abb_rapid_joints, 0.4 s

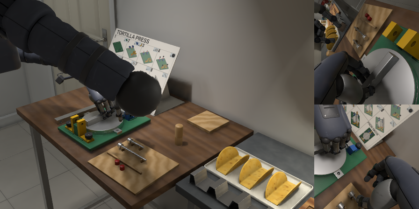R joints 44 54 -82 123 19 -56 58, 420 -140 130, 0 0 -100, 91 42 0, 18, tips 15 24 124, 15 70 125, 6 43 74, -10 41 66, -21 39 60. L joints 30 28 -62 95 -121 52 126, 436 15 60, 24 -2 -97, 12 99 0, 11, tips 15 -33 124, 20 -60 125, 4 -58 125, -12 -55 121, -28 -56 109. Torso joints 922. Base. Camera -185 -988 699, 59 66 -46, 75 -66 0
T_ROB_R: MoveAbsJ [43.7,53.9,-82.4,123.1,19.3,-56.4,58.2], vmax, fine, tool0;
T_ROB_R: g_MoveTo 18.0;
T_ROB_R: Set_thumb [14.7,23.6,124.1];
T_ROB_R: Set_index [15.3,70.1,125.4];
T_ROB_R: Set_middle [6.2,43.1,74.2];
T_ROB_R: Set_ring [-10.0,40.6,65.7];
T_ROB_R: Set_little [-21.3,38.7,59.5];
T_ROB_L: MoveAbsJ [29.8,28.2,-61.5,94.9,-121.3,52.1,125.8], vmax, fine, tool0;
T_ROB_L: g_MoveTo 10.5;
T_ROB_L: Set_thumb [15.2,-33.4,124.1];
T_ROB_L: Set_index [20.3,-59.9,125.4];
T_ROB_L: Set_middle [4.3,-57.9,125.1];
T_ROB_L: Set_ring [-12.4,-54.7,121.5];
T_ROB_L: Set_little [-28.0,-56.4,109.0];
Set_torso [921.8];
Set_base [0.0,0.0,0.0];

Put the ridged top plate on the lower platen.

T_ROB_R: g_MoveTo 18.3;
T_ROB_R: Set_thumb [14.9,23.9,124.1];
T_ROB_R: Set_index [15.2,69.7,125.3];
T_ROB_R: Set_middle [6.1,43.4,74.2];
T_ROB_R: Set_ring [-10.0,40.6,65.6];
T_ROB_R: Set_little [-20.9,38.8,58.9];
T_ROB_L: MoveAbsJ [29.7,28.2,-61.5,95.1,-121.4,52.2,125.9], vmax, fine, tool0;
T_ROB_L: g_MoveTo 18.6;
T_ROB_L: Set_thumb [15.0,-28.4,124.6];
T_ROB_L: Set_index [20.3,-65.0,125.7];
T_ROB_L: Set_middle [4.3,-62.6,125.4];
T_ROB_L: Set_ring [-12.5,-59.4,121.8];
T_ROB_L: Set_little [-28.0,-61.7,109.0];
